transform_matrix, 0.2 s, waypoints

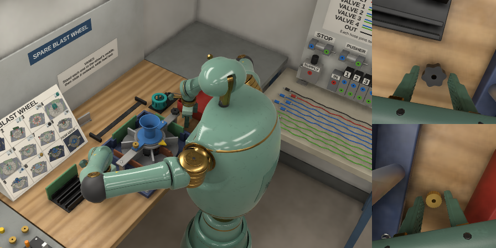R 335 -279 5, 0 1 -100, 39 -92 0, 35. L 429 258 7, 0 -1 -100, -12 -99 1, 49. Base. Camera -313 1114 1438, 31 -66 -69, -88 -47 5
right matrix: 0.919 0.394 0.002 0.335 0.394 -0.919 0.006 -0.279 0.004 -0.005 -1.000 0.005; gripper: 0.035
left matrix: 0.993 -0.118 0.000 0.429 -0.118 -0.993 -0.005 0.258 0.000 0.005 -1.000 0.007; gripper: 0.049
base: 0.000 0.000 0.000

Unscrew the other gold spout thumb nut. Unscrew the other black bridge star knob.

right matrix: 0.918 0.396 0.002 0.336 0.396 -0.918 0.005 -0.278 0.004 -0.004 -1.000 0.086
left matrix: 0.945 -0.327 -0.002 0.427 -0.327 -0.945 -0.010 0.248 0.001 0.010 -1.000 0.090; gripper: 0.043
